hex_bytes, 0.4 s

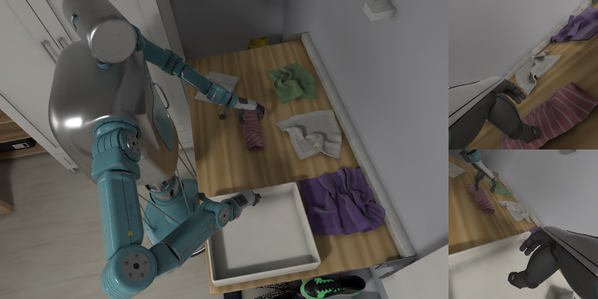R -37 978 395, -1 99 10, 82 -5 58, 50, tips 15 14 124, 21 79 125, 4 80 125. L 10 1067 838, 16 99 -2, -98 15 -15, 66, tips 15 -6 124, 21 -87 125, 4 -87 125. Base. Camera 1915, -9 84 54, 99 11 0

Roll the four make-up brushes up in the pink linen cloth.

80080080080080080078D8008008008008008008008008007C77B27DC56D8118346848027C7800800826800800830800800800800
